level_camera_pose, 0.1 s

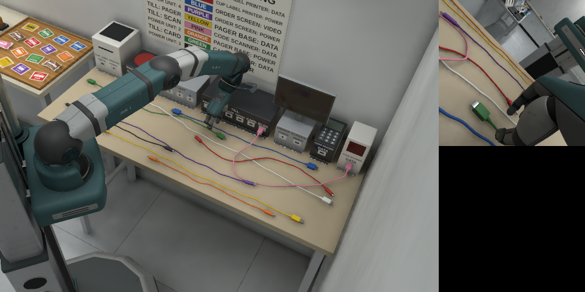R 54 1144 1145, -9 99 6, -60 0 -80, 15, tips 15 25 124, 15 68 125, 6 43 74. Base. Camera 2039, 5 74 67, 100 -6 0
R514786536491599506440500420015t500500500i500500500m500500500 B500500500

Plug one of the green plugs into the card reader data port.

R515786535492599506439500421015
